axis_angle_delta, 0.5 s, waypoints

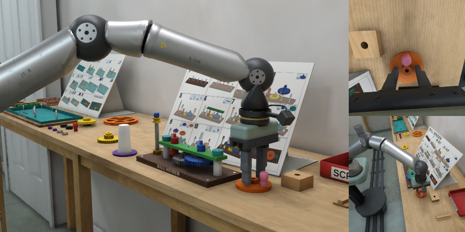R 596 -390 26, 0 0 -100, -100 -6 0, 38. Base. Camera -102 -1028 328, 59 79 -17, 80 -60 -1

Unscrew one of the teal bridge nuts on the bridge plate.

position: -0.9 2.2 6.5; rotation: 0.00 0.00 -1.00 29.1; gripper: 3.2
